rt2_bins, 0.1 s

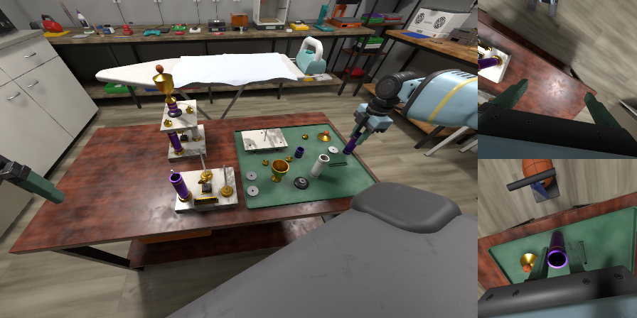R 430 -655 86, 0 -1 -100, -93 37 0, 31. L 477 265 246, 0 0 -100, 0 100 0, 110. Base. Head -26 49. Camera 208 -34 508, 59 -28 -76, -44 -90 0

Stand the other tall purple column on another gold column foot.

0 128 133 141 128 128 128 195 128 128 128 128 128 128 0 128 128 128 128 128
